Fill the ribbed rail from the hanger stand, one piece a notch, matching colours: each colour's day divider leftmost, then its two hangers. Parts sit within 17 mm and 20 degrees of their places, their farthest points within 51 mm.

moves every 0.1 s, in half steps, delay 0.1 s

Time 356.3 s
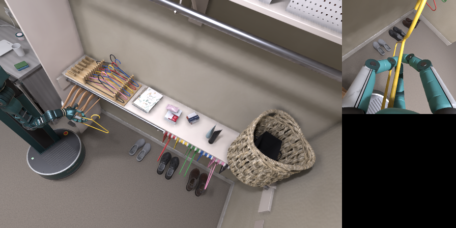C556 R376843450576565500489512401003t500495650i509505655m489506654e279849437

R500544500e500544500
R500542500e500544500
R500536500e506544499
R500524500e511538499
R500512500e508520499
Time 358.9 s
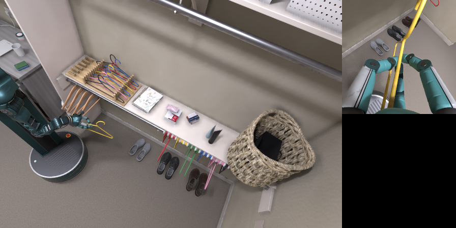C556 R385856444576565500490512401003t500495650i509505655m489506654e290863430

B507500500
B506500500
B504500500
B503500500
hold
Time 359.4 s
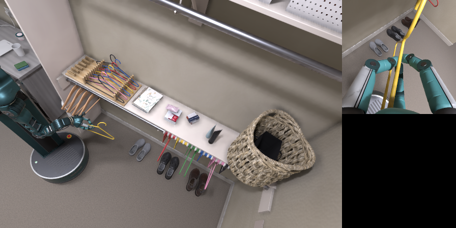C556 R388856441576565500490512401003t500495650i509505655m489506654e292863428

hold
B501500500
B503500500
B505500500
B507500501
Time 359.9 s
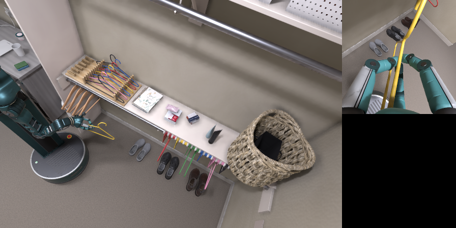C556 R388856441576565500490512401003t500495650i509505655m489506654e293863427

B508500501
B509500501
B510500500
B511500500
B511500500
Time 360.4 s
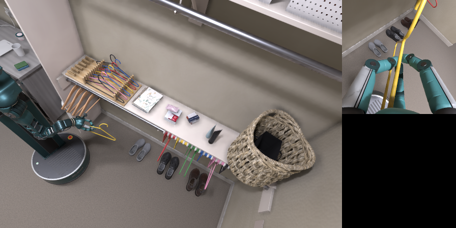C556 R392856439576565500490512401003t500495650i509505655m489506654e296863424

B511500501
B510500501
B510500501
B510500500
B509500500
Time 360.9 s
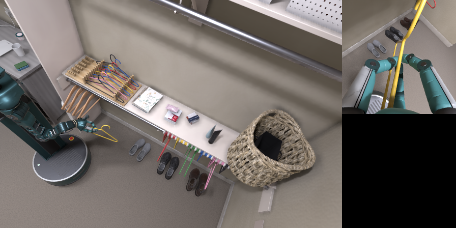C556 R396856435576565500490512401003t500495650i509505655m489506654e301863421

B508500500
B507500500
B506500500
B504500500
hold
